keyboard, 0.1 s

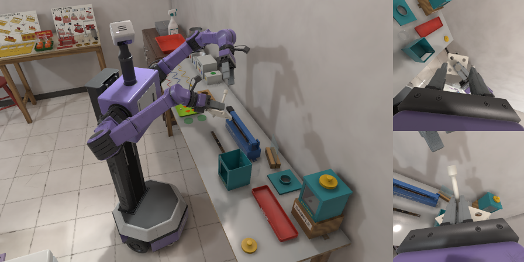R 78 694 1030, 89 42 19, 42 -57 -71, 9. L 118 616 1123, 1 56 -83, -38 -76 -52, 52. Base. Camera 1113, -2 62 78, 100 4 0

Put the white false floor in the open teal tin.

R> w1 x9
